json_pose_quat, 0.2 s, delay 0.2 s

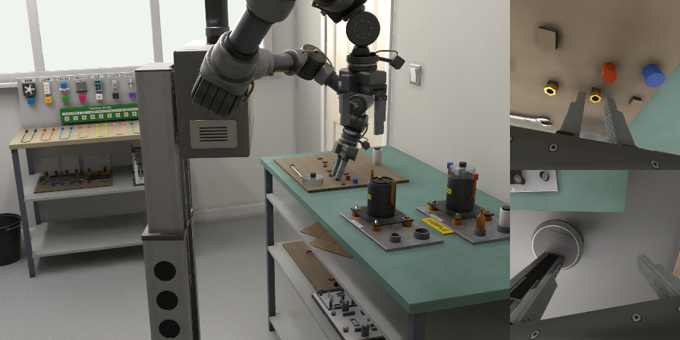R 389 -301 392, 0 0 -100, 50 -87 0, 110. L 421 502 36, -33 -9 -94, 27 -96 0, 26. Base. Camera 200 -1598 666, -4 96 -28, 100 3 -3
{"right": {"position": [0.389, -0.301, 0.392], "rotation": [0.001, 0.966, 0.257, 0.001], "gripper": 0.110}, "left": {"position": [0.421, 0.502, 0.036], "rotation": [0.024, 0.975, 0.135, -0.174], "gripper": 0.026}, "base": [0.000, 0.000, 0.000]}

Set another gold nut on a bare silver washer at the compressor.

{"left": {"position": [0.420, 0.502, 0.035], "gripper": 0.009}}
